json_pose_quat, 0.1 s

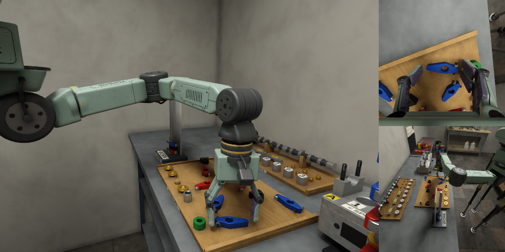R 502 -393 41, 0 0 -100, -67 74 0, 84. Base. Camera 138 -583 327, 73 65 -21, 66 -75 0
{"arm": {"position": [0.502, -0.393, 0.041], "rotation": [0.001, 0.360, -0.933, 0.000], "gripper": 0.084}, "base": [0.000, 0.000, 0.000]}

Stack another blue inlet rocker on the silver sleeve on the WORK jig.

{"arm": {"position": [0.501, -0.393, 0.039], "rotation": [0.001, 0.362, -0.932, 0.001]}}
